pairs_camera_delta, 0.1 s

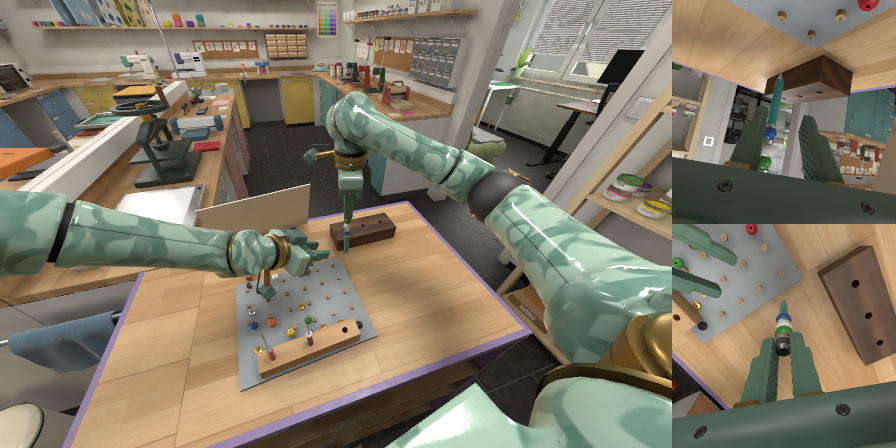R 29 -31 544, 1 76 65, 0 -65 76, 13. L -41 63 546, 58 6 81, -70 -47 54, 30. Base. Head -25 41. Camera 551, 0 -76 -65

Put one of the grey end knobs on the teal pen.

R: position x=-5 y=-1 z=+4 rotation rx=+0.5 ry=-3.7 rz=-2.6 grip=-13 | L: position x=+28 y=-13 z=+20 rotation rx=+0.0 ry=-0.2 rz=-0.4 | base forward=+0 left=+0 turn_left=+0.0
